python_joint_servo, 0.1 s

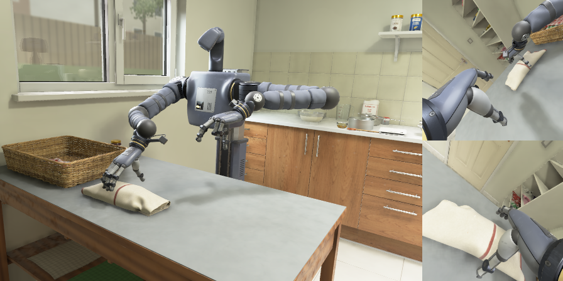R joints 66 -3 -76 61 29 -69 61, 648 101 59, 4 0 -100, 99 11 4, 96, tips 15 -28 114, 21 121 114, 4 122 115, -13 123 111, -29 119 90. L joints 85 101 -88 139 62 -34 32, 433 310 222, 32 -12 -94, -88 33 -34, 96, tips 15 12 123, 24 -104 125, 6 -106 125, -10 -40 66, -22 -39 60. Torso joints 682. Base. Camera 1299 1011 463, -76 -62 -21, -64 77 4
right.servo_j([1.157, -0.050, -1.329, 1.072, 0.502, -1.211, 1.059])
right.gripper.move(0.096)
right.move_thumb(0.015, -0.028, 0.114)
right.move_index(0.021, 0.121, 0.114)
right.move_middle(0.004, 0.122, 0.115)
right.move_ring(-0.013, 0.123, 0.111)
right.move_little(-0.029, 0.119, 0.090)
left.servo_j([1.476, 1.767, -1.538, 2.419, 1.077, -0.593, 0.554])
left.gripper.move(0.096)
left.move_thumb(0.015, 0.012, 0.123)
left.move_index(0.024, -0.104, 0.125)
left.move_middle(0.006, -0.106, 0.125)
left.move_ring(-0.010, -0.040, 0.066)
left.move_little(-0.022, -0.039, 0.060)
torso.move(0.682)
base.move(0.000, 0.000, 0.000)

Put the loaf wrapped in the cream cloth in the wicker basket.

right.servo_j([1.171, -0.050, -1.410, 1.042, 0.537, -1.155, 1.105])
right.move_thumb(0.015, -0.029, 0.113)
right.move_index(0.021, 0.122, 0.113)
right.move_middle(0.004, 0.123, 0.115)
right.move_ring(-0.013, 0.123, 0.112)
left.servo_j([1.476, 1.767, -1.538, 2.419, 1.078, -0.593, 0.554])
left.move_thumb(0.014, 0.012, 0.123)
left.move_index(0.024, -0.106, 0.125)
left.move_middle(0.006, -0.107, 0.125)
left.move_little(-0.021, -0.040, 0.059)
